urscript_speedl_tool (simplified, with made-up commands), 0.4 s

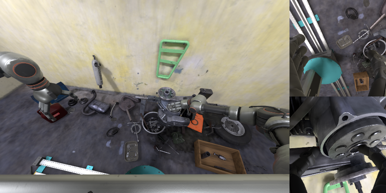R 305 733 532, -37 83 42, -91 -23 -35, 71, tips 0 -44 143, 23 102 129, 0 44 142, -23 103 129. L -420 413 293, 0 100 0, 54 0 84, 116, tips 0 67 145, 23 -66 146, 0 -66 147, -23 -66 147. Base. Head 0 49. Camera 1111, 0 75 66, 100 0 0

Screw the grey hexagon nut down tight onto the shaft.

right: speedl(in_tool([-0.019, 0.005, -0.052, 0.26, -0.34, 0.36]), a=5)
right: rq_move(123)
right: set_thumb([0.000, 0.000, 0.000])
right: set_index([0.000, 0.000, 0.000])
right: set_middle([0.000, -0.006, 0.003])
right: set_ring([0.000, 0.000, 0.000])
left: speedl(in_tool([0.000, 0.000, 0.000, 0.00, 0.00, 0.00]), a=5)
left: rq_move(21)
left: set_thumb([0.000, 0.000, 0.000])
left: set_index([0.000, 0.000, 0.000])
left: set_middle([0.000, 0.000, 0.000])
left: set_ring([0.000, 0.000, 0.000])
set_base([0.000, 0.000, 0.002])
set_head([0.00, 0.00])
